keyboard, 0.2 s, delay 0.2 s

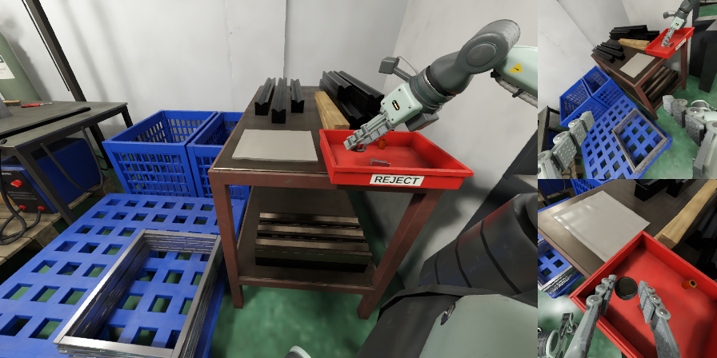R 217 198 457, -27 78 57, 90 0 43, 42. L -312 -51 128, 35 52 77, 79 27 -55, 116. Camera 280, 0 56 83, 100 0 0

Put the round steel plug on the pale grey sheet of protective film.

R> a32 f2 w29 x10
